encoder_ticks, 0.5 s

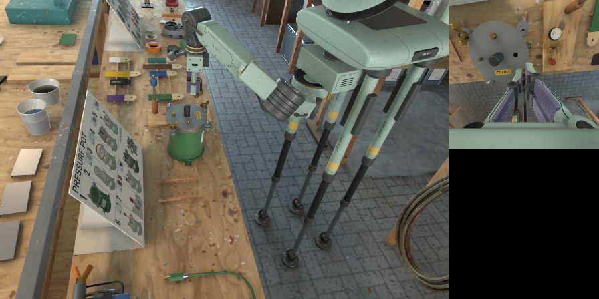R joints -38 117 67 103 57 103 -52, 615 -159 231, 0 0 -100, -39 -92 0, 3. Torso joints 596. Base. Camera 1034 755 879, -40 -62 -67, -88 46 10
1616,3384,2811,3217,2701,3224,1460,3,596,0,0,2048

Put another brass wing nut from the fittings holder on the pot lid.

1464,3408,2764,3229,2659,3251,973,0,596,0,0,2048
